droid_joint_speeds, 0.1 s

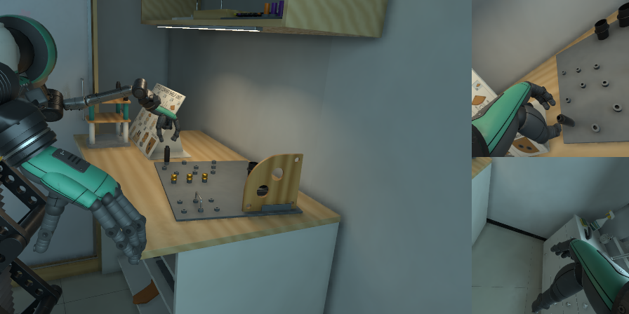R joints -4 54 42 103 64 -87 -12, 402 -548 1035, 0 0 -100, 100 0 0, 96, tips 15 -12 123, 21 106 124, 4 106 125, -13 107 122, -28 104 102. L joints -7 46 18 114 27 -76 35, 442 474 917, 3 3 -100, -86 -51 -4, 36, tips 15 -21 124, 24 -72 125, 6 -72 126, -10 -40 66, -21 -39 59. Torso joints 302. Base. Camera 520 -1010 1303, 12 95 -29, 99 -10 8

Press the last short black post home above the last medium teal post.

[0.00, 0.00, -0.01, 0.00, 0.00, 0.00, 0.00, 0.00, 0.000, 0.000, 0.000, 0.000, 0.000, 0.000, 0.000, 0.000, 0.000, 0.000, 0.000, 0.000, 0.000, 0.000, 0.000, 0.01, 0.00, -0.01, -0.01, 0.00, 0.00, 0.00, 0.63, 0.000, 0.000, 0.000, 0.000, 0.000, 0.000, 0.000, 0.000, 0.000, 0.000, 0.000, 0.000, 0.000, 0.000, 0.000, 0.000, 0.000, 0.000, 0.00]
